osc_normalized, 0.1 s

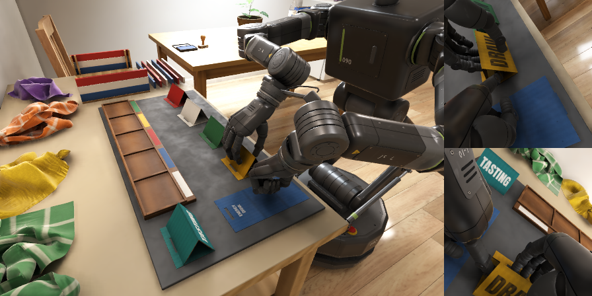R 607 108 780, -2 0 -100, 100 -2 -2, 35, tips 15 22 124, 21 72 125, 4 72 125, -12 72 122, -28 74 109. L 612 238 747, -2 21 -98, -12 97 21, 0, tips 26 -83 87, 27 -148 92, 5 -40 64, -10 -38 58, -21 -38 54. Base. Camera 915 519 1162, -41 -71 -58, -87 48 2

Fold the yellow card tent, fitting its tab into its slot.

[0.011, -0.005, 0.003, -0.003, -0.014, 0.001, 0.62, 0.000, 0.000, 0.000, -0.006, -0.005, -0.001, 0.001, -0.011, -0.001, 0.000, 0.000, 0.000, 0.000, 0.000, 0.000, 0.000, 0.000, 0.000, 0.000, 0.000, 0.000, 1.00, 0.000, 0.000, 0.000, -0.001, -0.007, -0.008, 0.000, 0.000, 0.000, 0.000, 0.000, 0.000, 0.000, 0.000, 0.000, 0.000, 0.000, 0.000]
